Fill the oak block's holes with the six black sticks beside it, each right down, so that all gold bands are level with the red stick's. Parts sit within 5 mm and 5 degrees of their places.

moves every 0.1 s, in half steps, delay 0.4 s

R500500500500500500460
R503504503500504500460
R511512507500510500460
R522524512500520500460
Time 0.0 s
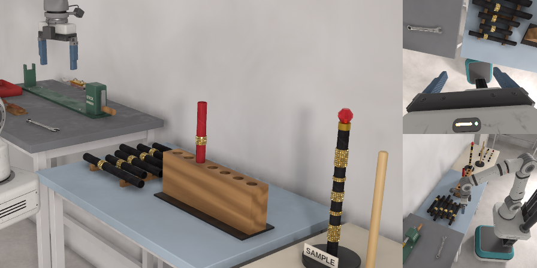C517 R397591730499600500584501446110e373502645

R533534517500528500460
R538540520500534500460
R540544521500536500461
R540546521498538500500
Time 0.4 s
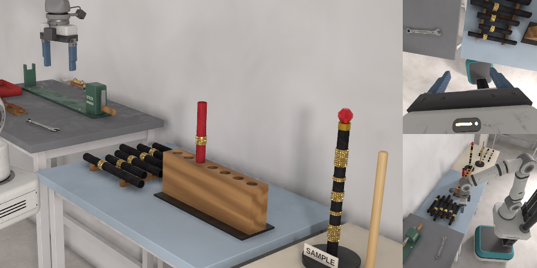C517 R399592731499600500581501442089e373503646

R542546521498538500500
R542546521500538498500
R543546519500538498500
R543546519500538500500
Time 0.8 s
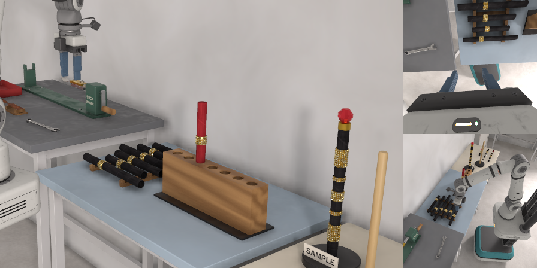C517 R407602735499600499562500421049e378506656

R542546521500538500500
R542546521500538498500
R540546521500538498500
R541546519500538500500
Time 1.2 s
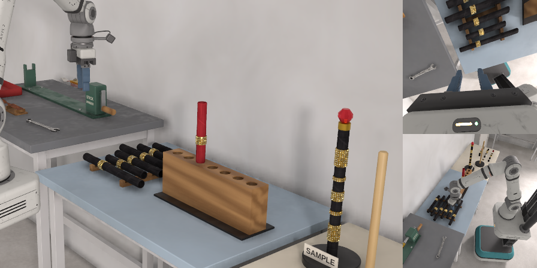C517 R416612740499600499538499407037e384510665

R543548519500536500500
R543546519500536498500
R541546519500538498500
R541546519502538499500
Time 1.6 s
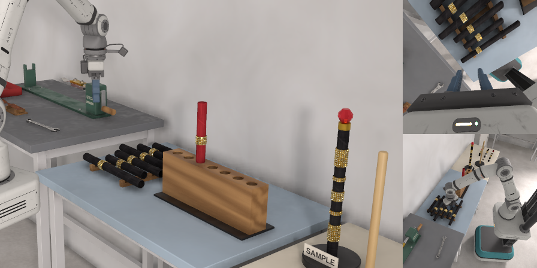C517 R424620744499600499514499401037e389514671

R541548519502538499500
R543548519500538500500
R541546519500538500500
R541548519500538498500
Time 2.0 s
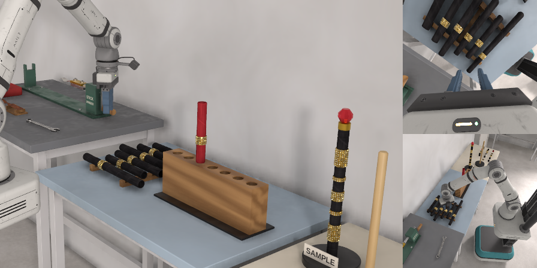C517 R433630748499600499487499401037e395520679

R541546517500536498500
R541548519500536498500
R541548519502538499500
R539546516502538499500
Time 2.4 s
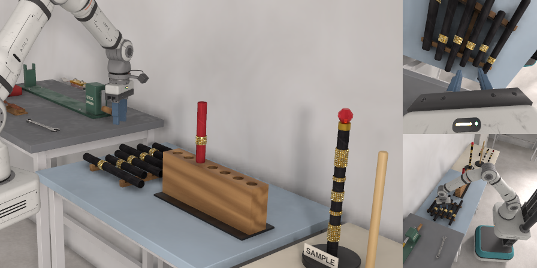C517 R441641752499600499460499408037e402528686

R538542514502534500500
R531536514500528500500
R522526510500522498500
R513514505500512498500
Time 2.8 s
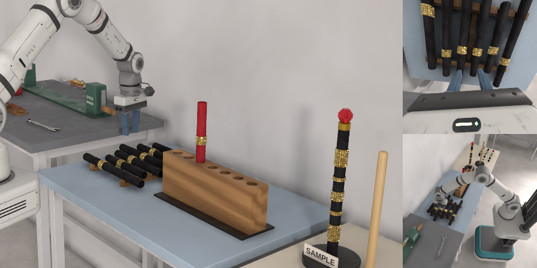C517 R450651756500600500437500422037e409536691

hold
hold
R498500500500500500500
hold
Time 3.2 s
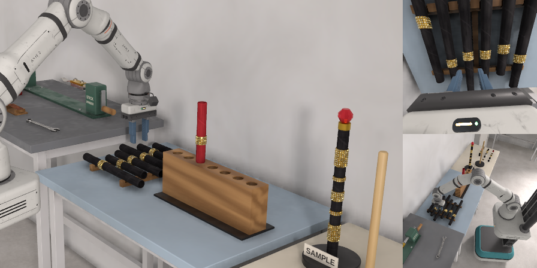C517 R456657758500600500423500436037e414544695

R500512500
R500530500
R500548500
R500558500500500500495
R500552500
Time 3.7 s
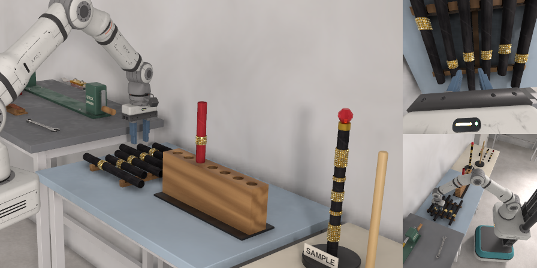C517 R456658758500600500423500436037e414545696

R500536500
R500520500502500500495
R500510500502500500495
hold
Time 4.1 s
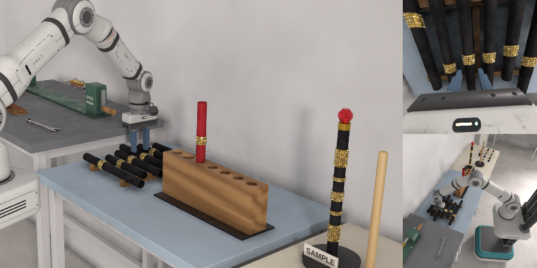C517 R456667758500600500423500436037e416550698

R500500500
R500500500500500500495
hold
R500500500500500500495
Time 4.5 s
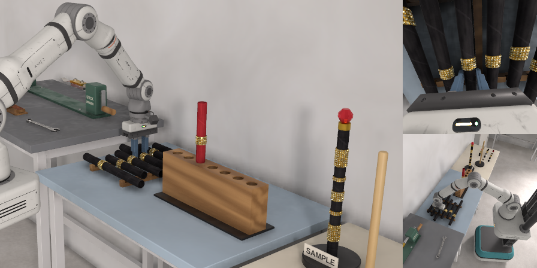C517 R456672758500600500423500436027e417553700

hold
R500500500500500500495
hold
R500500498500500500504
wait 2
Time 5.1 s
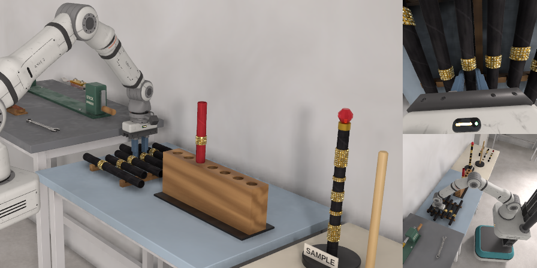C517 R456672758500600500423500436025e417553700

R500478500
R500454498
R511426490499496496500
R522412477500492492500
R541408461500488485500
R555412448501484482500
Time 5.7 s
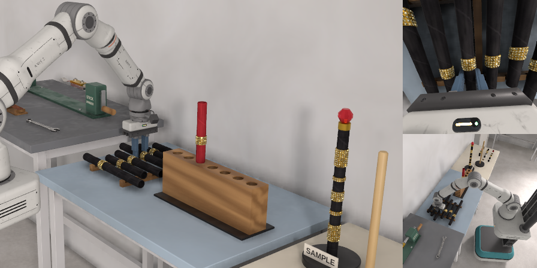C517 R456670758500600500423500436024e417552699

R565420440499480479500
R568424437500478477500
R569428433500478477500
R569430431500480475500
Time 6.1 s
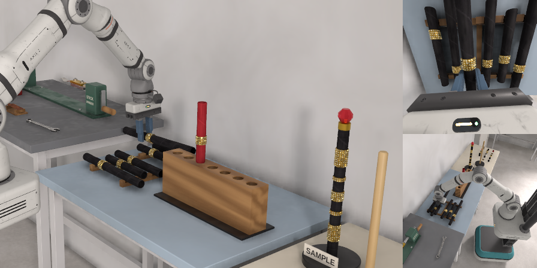C517 R462652752507600501427506431024e414541692

R571432432500480475500
R571432432500478475500
R572434430499478473500
R570434427499478473500
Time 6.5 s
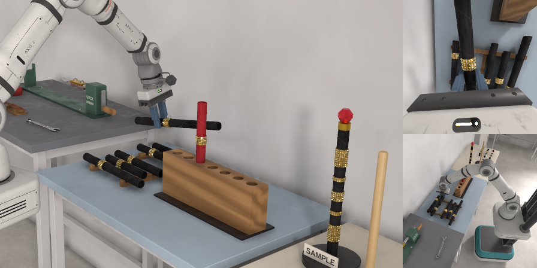C517 R477637739523597504441517421024e413529680

R570436427499480473500
R570436427499480471500
R571438425499478471500
R569440423500478469500
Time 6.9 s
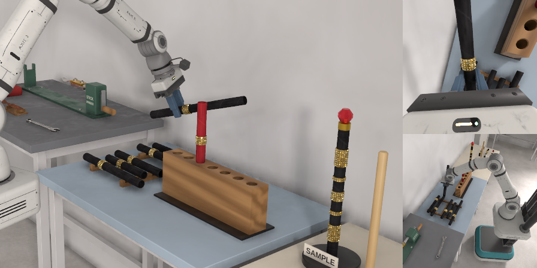C517 R492623725539591509458527413024e411520668

R570442421500478469500
R568446420498478467500
R566450420498480467500
R562456421498480467500
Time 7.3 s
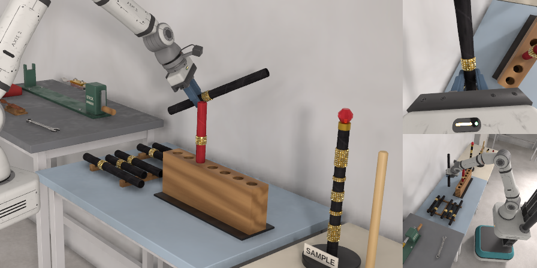C517 R507610709555582516478533408024e409514656

R558466420498478467500
R554476417499478465500
R547486413501480465500
R541494411501480465500
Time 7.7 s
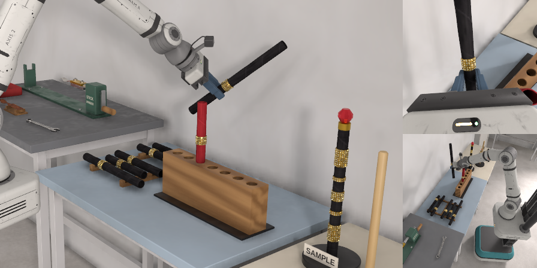C517 R521599693570567526501535406024e408511646

R533504413499480465500
R528512414499480465500
R522522415499480465500
R518528416499480465500
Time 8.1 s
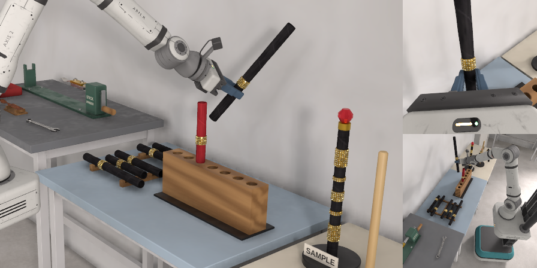C517 R531595675579548537524531408024e411511638

R515532417499480465500
R510534420499482465500
R508534421500482467500
R504534427500484469500
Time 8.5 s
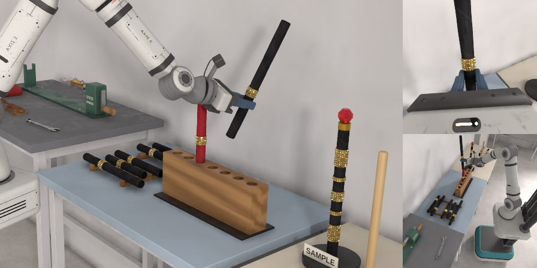C517 R537598657583528548544521413024e420516629

R500526442500488475500
R500518461499492481500
R499508481499496489500
hold
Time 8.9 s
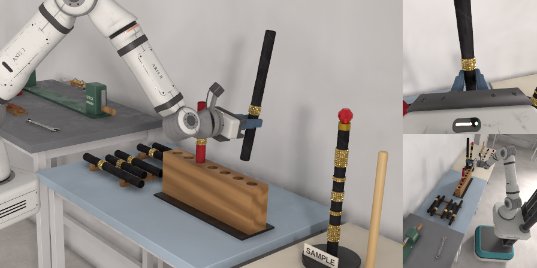C517 R539605640580509559559507419024e433526617

hold
hold
R500500500
R500504500
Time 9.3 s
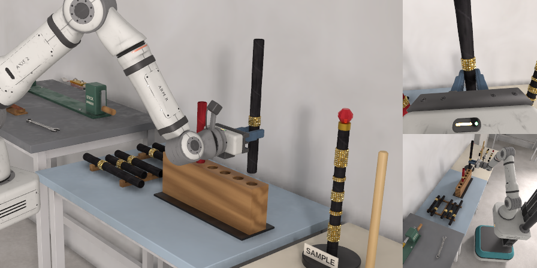C517 R539609633577500563563499423024e440534609

R502516499
R505528497
R503530497
R500524498
R500516500
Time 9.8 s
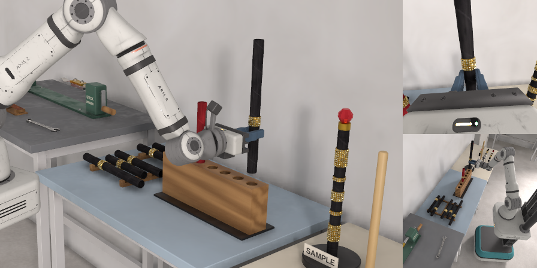C517 R539609633577500563563499423024e440534609

R500516500
R500516500
R500520500
R500536500
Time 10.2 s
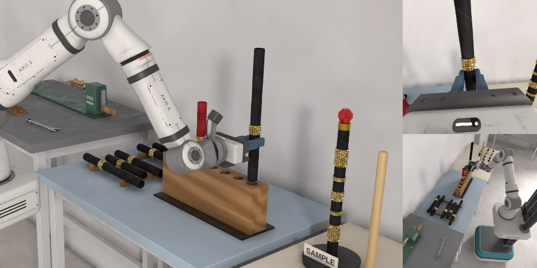C517 R540615633577500563563499423024e443538608

R500554500
R500562500
R500560500
R500544500
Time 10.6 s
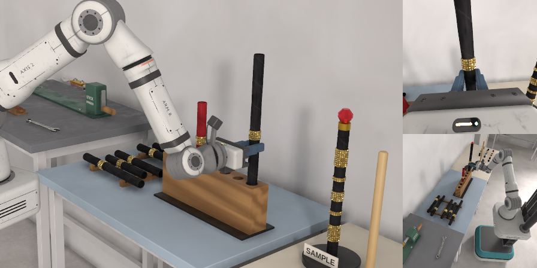C517 R540618633577500563563499423024e445540607

R500526500
R500512500
R500510500
hold
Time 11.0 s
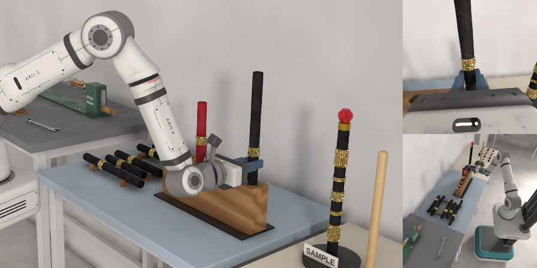C517 R540630633577500563563499423024e450549606

hold
R500504500500500500513
hold
hold
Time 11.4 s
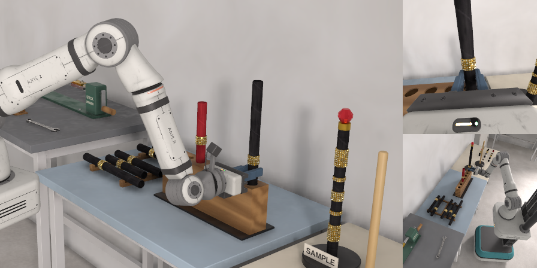C517 R540634633577500563563499423024e452552605

hold
R491498494
R476496481
R452492469501500504500
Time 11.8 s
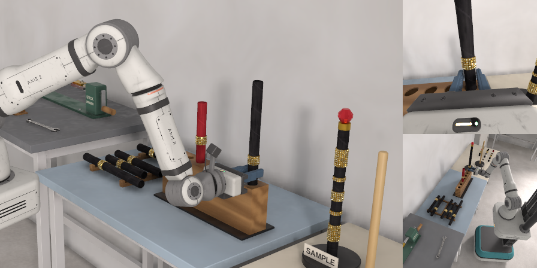C517 R540635633577500563563500423034e452552605

R428488465500502508500
R413490486500504516500
R407496524501508527500
R409504555502510533500
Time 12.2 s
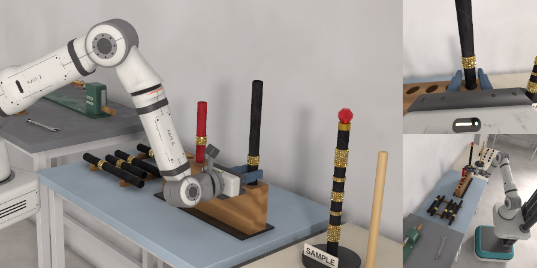C517 R538634631578500563563499422037e452551604

R416508571501510537500
R423510575502510540500
R424508580502510540500
R425510582501510537500
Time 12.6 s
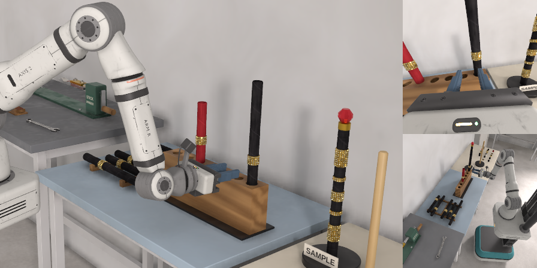C517 R521633628579509560560507420037e444541602

R427510582501510537500
R430512581503512538500
R431512583503512538500
R433512584501510537500
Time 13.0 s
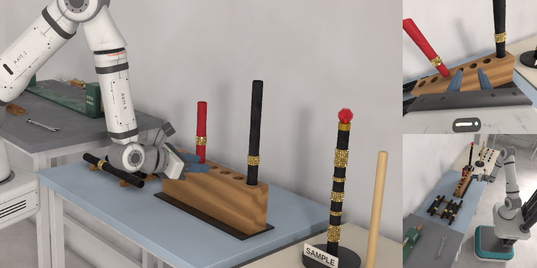C517 R504635644579530554549524416037e435527615

R437512583501510537500
R442514582501512537500
R446514583501514537500
R455516586501516537500
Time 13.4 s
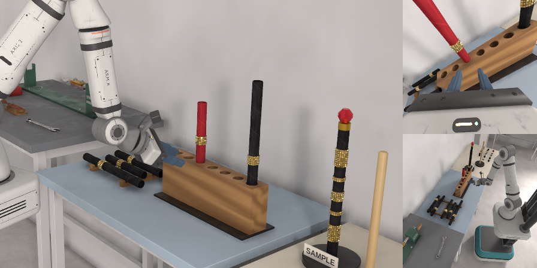C517 R489637661572549548534536413037e424518630

R463516588501516537500
R475518589499516537500
R487520590497518534500
R501522591496520532500
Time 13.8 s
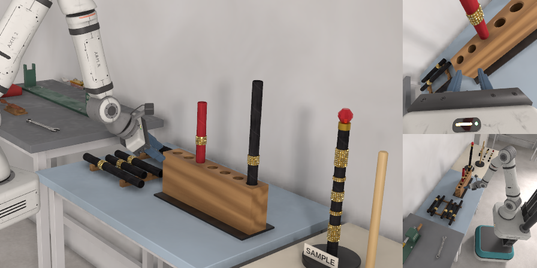C517 R477640678561567543515543411037e412513643

R513522594496522532500
R519522594494524531500
R524522593493524529500
R528522594491526527500
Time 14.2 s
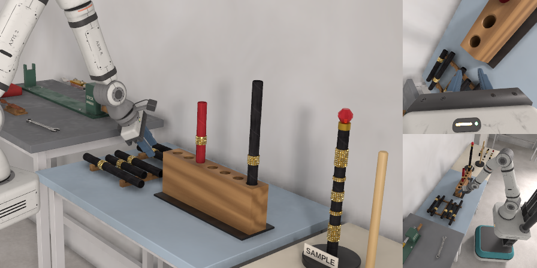C517 R471644697546581535492544410037e408513653

R532522593491528527500
R534522591489528526500
R535522589490528524500
R535520589490528522500
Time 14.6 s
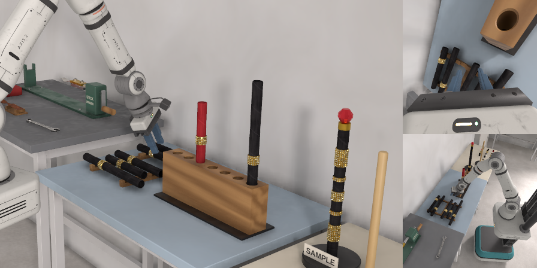C517 R474648717532591525468535412037e413520665

R533518587491528520500
R529516580491528520500
R527514571491526518500
R520510557493520513500
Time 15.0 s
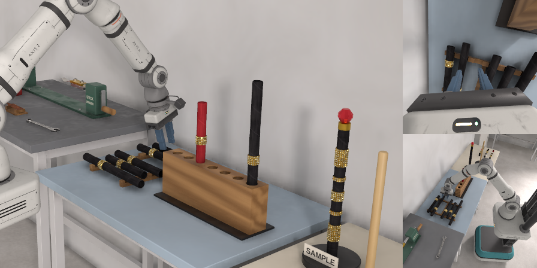C517 R481653736518598512445520419037e421534679

R514506541496514509500
R507502522499508506500
R504500509
hold
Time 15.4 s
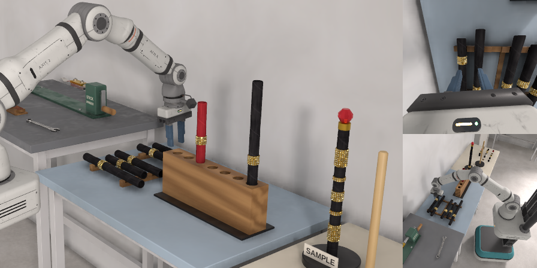C517 R487657753504600503428505431037e429554691

R500498500
hold
hold
R500522500
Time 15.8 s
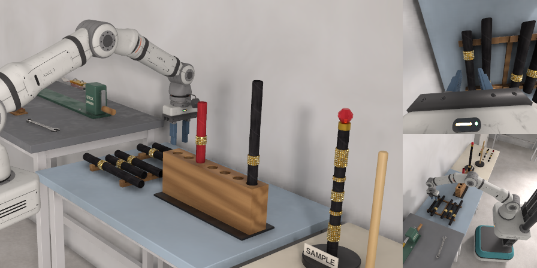C517 R489658759499600500423499436037e431564695

R500546500
R500562500
R500558500500502500494
R500544498
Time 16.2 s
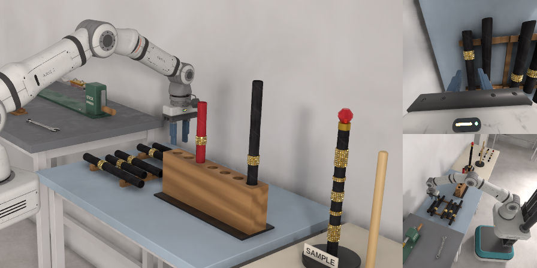C517 R489658759499600500423500436037e431564695

R500530498
R500516500500500498496
R500508500
hold
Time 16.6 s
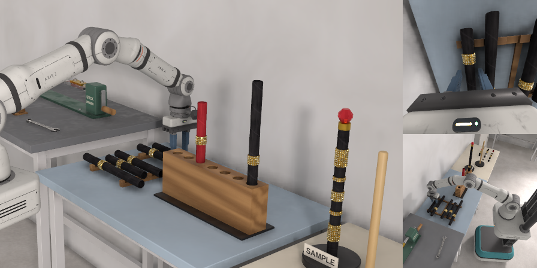C517 R489668759499600500423500436037e433570697

R500500500
R500500500500500500495
hold
R500500500500500500495
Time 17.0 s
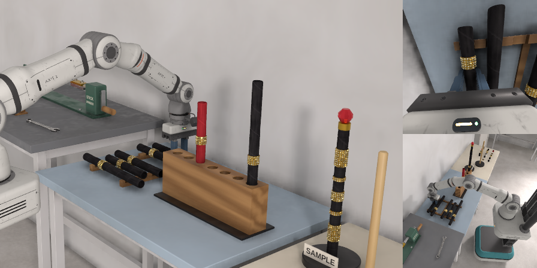C517 R489673759500600500423500437027e433572697

hold
R500500500500500500495
hold
R500500500500500500504
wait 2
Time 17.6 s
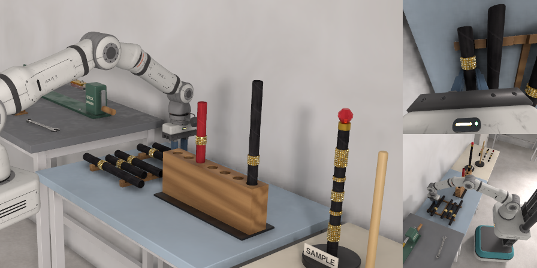C517 R489673759500600500423500437024e433572697

R498478500
R500454498500498500500
R507424489501496496500
R516408477502492490500
R529400460503486482500
R539404444502482476500
R546412435503478472500
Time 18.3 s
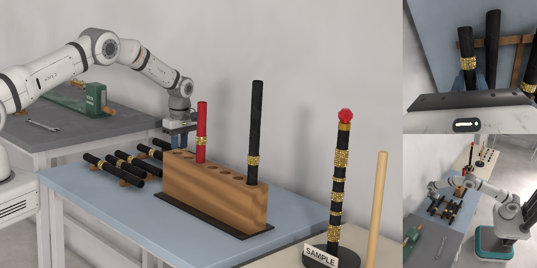C517 R489667758500600500423500436024e432569697

R547416429504476470500
R548418428502476469500
R548420426502476469500
R548424428502476468500
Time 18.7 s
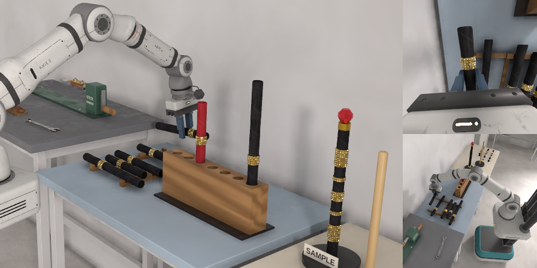C517 R496647749514599503431512428024e429552689

R546426425504476468500
R544426425502478468500
R544428425502478468500
R542430426502478468500
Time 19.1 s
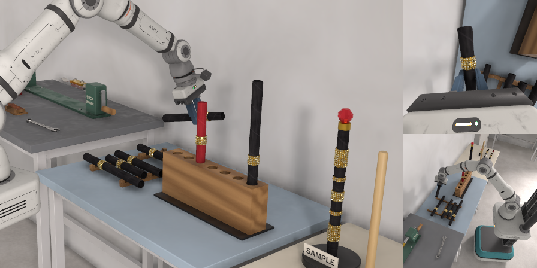C517 R506631734534593510450527418024e424534676

R540430426502478468500
R540432426501480465500
R538436425501480465500
R535440426501480465500
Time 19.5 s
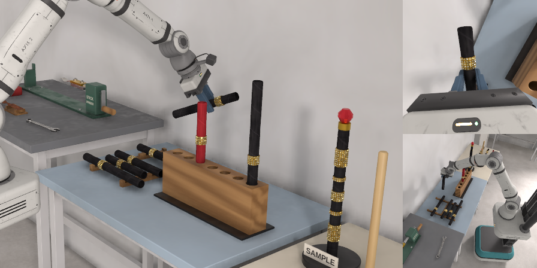C517 R515616719553583519472539412024e418522663

R533442426501480465500
R530448425499482465500
R528454425499482465500
R526460424499484465500
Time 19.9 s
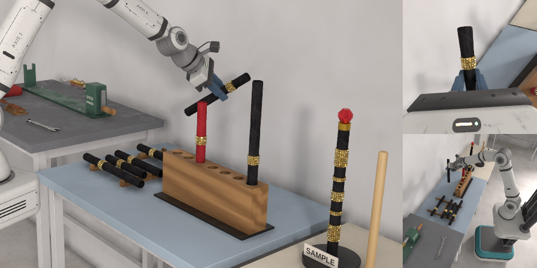C517 R523602703568567529496544410024e413515651

R521466425499484465500
R517478424497484464500
R514490423495482464500
R510506420495482464500
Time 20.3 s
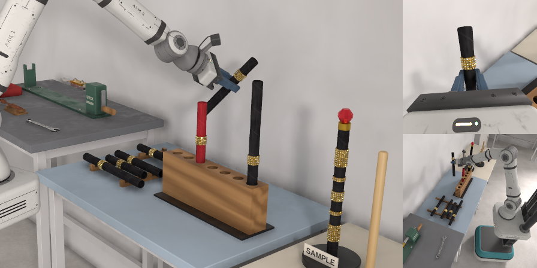C517 R530592688578548539519541411024e410511642

R506518419495482464500
R502532418492482465500
R498538419491484465500
R496544420492484465500
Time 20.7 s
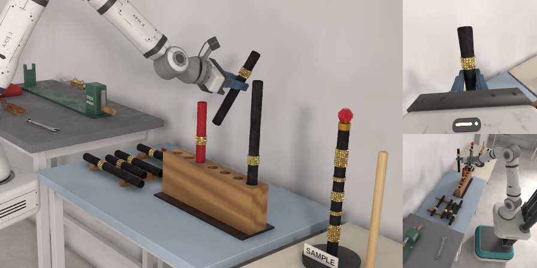C517 R533588672583528548540531414024e412512634

R494546426492484467500
R495538441494488476500
R493526461496492483500
R496510483
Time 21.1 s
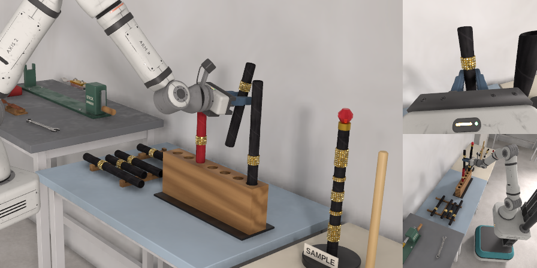C517 R533595654581510557556513418024e423517625

R500504494
hold
hold
R500516500
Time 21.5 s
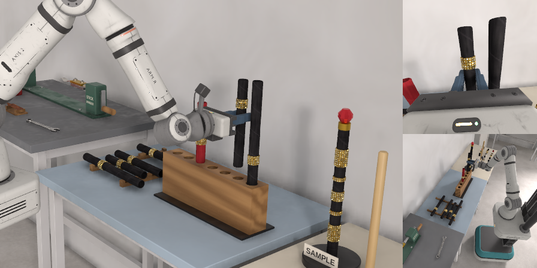C517 R532602643577499563563500423024e433526615

R500528500
R502532500
R500522500
R500518502
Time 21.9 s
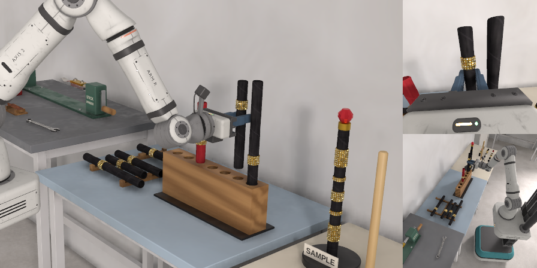C517 R532602643577499563563500423024e434526615

R500514500
R500516500
R500520500
R500538500
